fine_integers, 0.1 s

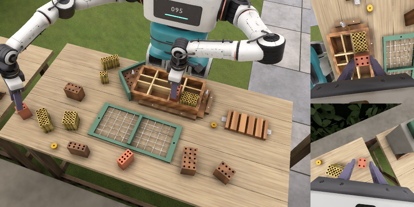R 636 -558 107, 23 -16 -96, -56 -83 0, 56. L 346 72 100, 0 0 -100, 100 -1 0, 56. Base. Camera 1034 201 1029, -53 -17 -83, -32 95 1
63579,-55822,10674,28976,-8805,4066,5624,34640,7233,10016,-22282,-22146,-39,5552,0,0,0

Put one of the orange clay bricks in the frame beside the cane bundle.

63577,-55818,10678,28977,-8804,4067,5624,34635,7229,9518,-22278,-22158,-31,4452,0,0,-1
